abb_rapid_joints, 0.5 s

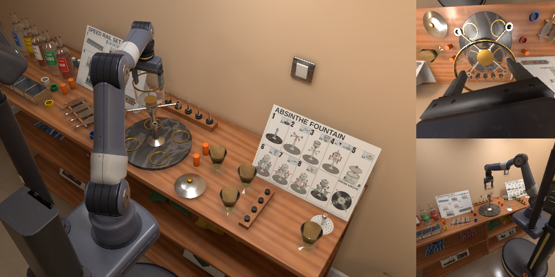R joints -28 37 60 0 83 13, 527 245 330, 0 0 -100, -25 97 0, 94. Torso joints 539. Base. Camera -369 -670 1290, 58 41 -71, 58 -82 0
MoveAbsJ [-27.5,37.0,59.7,0.2,83.4,12.9], vmax, fine, tool0;
g_MoveTo 93.9;
Set_torso [539.0];
Set_base [0.0,0.0,0.0];

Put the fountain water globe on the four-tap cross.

MoveAbsJ [-27.9,36.5,60.5,-0.4,82.9,77.1], vmax, fine, tool0;
g_MoveTo 109.5;
Set_base [-0.1,0.0,0.0];
